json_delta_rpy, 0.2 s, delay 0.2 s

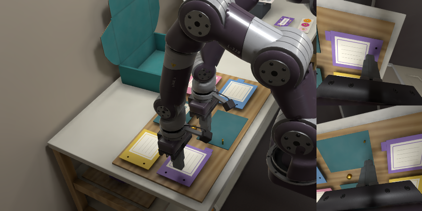R 367 48 61, 0 -1 -100, -1 100 -1, 0. L 367 211 59, -1 -1 -100, -1 100 -1, 0. Base. Camera -53 789 862, 48 -61 -63, -83 -54 -11

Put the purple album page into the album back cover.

{"right": {"position": {"x": 1.9, "y": 8.6, "z": -2.0}}, "left": {"position": {"x": 1.4, "y": 8.4, "z": -2.6}}}
